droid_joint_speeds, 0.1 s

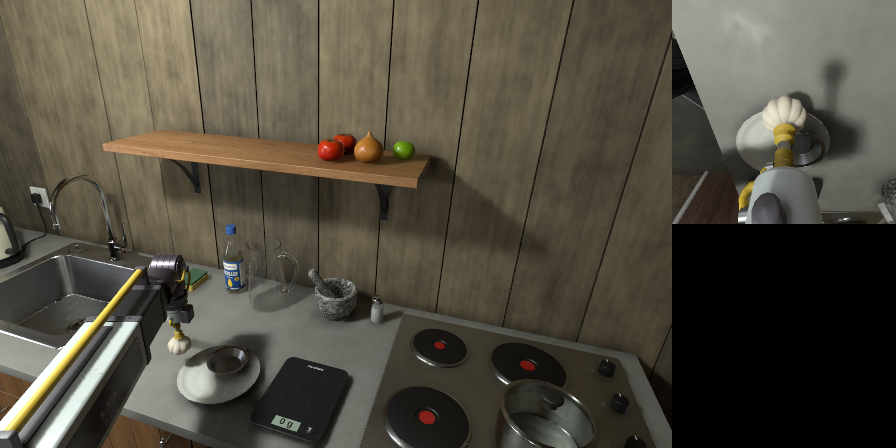R joints -67 89 92 15 0 -89 98, 284 539 89, 0 0 -100, 52 86 0, 0. Torso joints 704. Camera 265 -372 761, 41 82 -40, 90 -44 2

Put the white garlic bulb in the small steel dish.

[0.38, 0.02, -0.010, -0.006, 0.00, -0.01, -0.38, 1.00, 0.000]
